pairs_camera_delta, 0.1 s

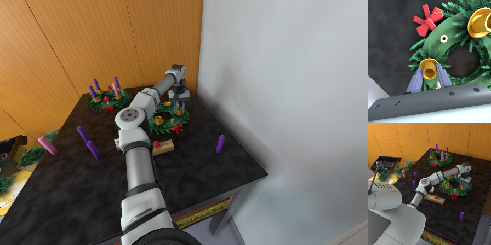R -28 -73 755, 0 79 62, -99 7 -9, 34. Base. Head -18 38. Camera 470, 0 -79 -62

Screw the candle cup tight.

position x=+0 y=+0 z=+0 rotation rx=+0.0 ry=-0.1 rz=-0.1 grip=+6 | base forward=+0 left=+0 turn_left=+0.0
